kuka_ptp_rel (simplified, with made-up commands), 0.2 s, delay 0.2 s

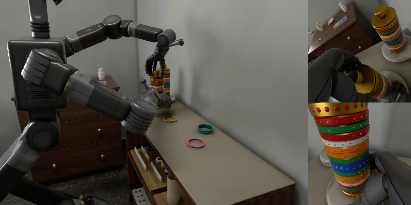R joints 62 22 -82 91 -152 30 -90, 526 105 46, -1 70 -71, 97 17 16, 96, tips 17 -11 122, 21 105 124, 4 105 125, -12 105 122, -28 102 104. L joints 115 5 -117 64 103 -112 151, 533 117 214, 0 0 -100, 20 -98 0, 62, tips 16 -9 125, 21 -87 126, 3 -87 125, -12 -84 122, -27 -85 109. Torso joints 269. Base. Camera 119 -982 475, 32 89 -34, 94 -34 -1

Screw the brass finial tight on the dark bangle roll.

R: PTP_REL {A1 -0.02, A2 -0.02, A3 -0.03, A4 -0.11, A5 0.04, A6 -0.10, A7 -0.03}
R: GRIP(85.7)
L: PTP_REL {A1 2.68, A2 5.61, A3 0.12, A4 11.92, A5 -8.39, A6 9.72, A7 -13.93}
L: GRIP(47.2)
L: SET_thumb({thumb_x -0.8, thumb_y 11.0, thumb_z 3.0})
L: SET_index({index_x 1.0, index_y -6.4, index_z 0.9})
L: SET_middle({middle_x -0.4, middle_y -4.3, middle_z 1.0})
